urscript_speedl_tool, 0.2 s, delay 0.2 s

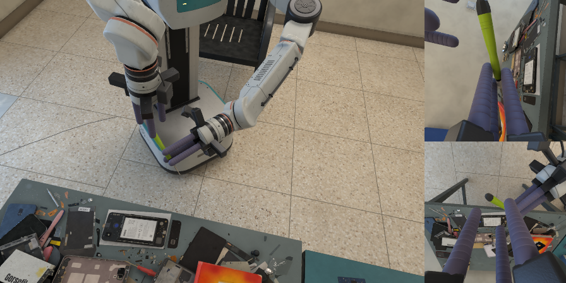R -112 534 441, 1 100 0, 76 0 65, 44. L -72 608 396, -78 0 -63, -28 90 35, 18. Camera 1513, 5 80 59, 100 -6 0

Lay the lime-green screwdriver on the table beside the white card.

speedl(in_tool([0.001, 0.000, 0.044, 0.00, 0.00, 0.00]), a=5) # right
rq_move(157) # right
speedl(in_tool([0.006, -0.001, -0.001, 0.00, 0.00, 0.59]), a=5) # left
rq_move(255) # left
